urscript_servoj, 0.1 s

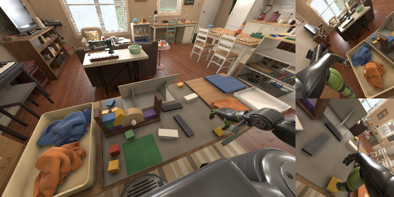R joints 95 130 -111 129 65 -42 3, 241 -506 890, 0 -17 -99, 100 1 0, 63, tips 15 8 124, 24 86 126, 7 86 126, -10 40 66, -21 39 60. L joints -12 85 69 120 97 -109 27, 294 414 1197, 0 0 -100, -100 0 0, 96, tips 15 12 123, 23 -106 124, 6 -106 125, -10 -40 66, -21 -39 60. Torso joints 407. Base. Head -20 45. Camera 95 -28 1385, 67 -24 -71, -34 -94 0
servoj([1.6556, 2.2684, -1.9406, 2.2467, 1.1331, -0.7300, 0.0470]) # right
rq_move(89) # right
set_thumb([0.015, 0.008, 0.124]) # right
set_index([0.024, 0.086, 0.126]) # right
set_middle([0.007, 0.086, 0.126]) # right
set_ring([-0.010, 0.040, 0.066]) # right
set_little([-0.021, 0.039, 0.060]) # right
servoj([-0.2038, 1.4809, 1.1979, 2.0975, 1.6981, -1.8989, 0.4696]) # left
rq_move(0) # left
set_thumb([0.015, 0.012, 0.123]) # left
set_index([0.023, -0.106, 0.124]) # left
set_middle([0.006, -0.106, 0.125]) # left
set_ring([-0.010, -0.040, 0.066]) # left
set_little([-0.021, -0.039, 0.060]) # left
set_torso([0.407])
set_base([0.000, 0.000, 0.0000])
set_head([-0.3486, 0.7852])

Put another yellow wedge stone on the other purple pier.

servoj([1.6290, 2.3153, -1.9926, 2.1712, 1.2014, -0.6291, -0.1003]) # right
rq_move(88) # right
set_little([-0.021, 0.039, 0.059]) # right
servoj([-0.2043, 1.4823, 1.1975, 2.0961, 1.6981, -1.8983, 0.4695]) # left
set_base([0.000, 0.000, 0.0001])
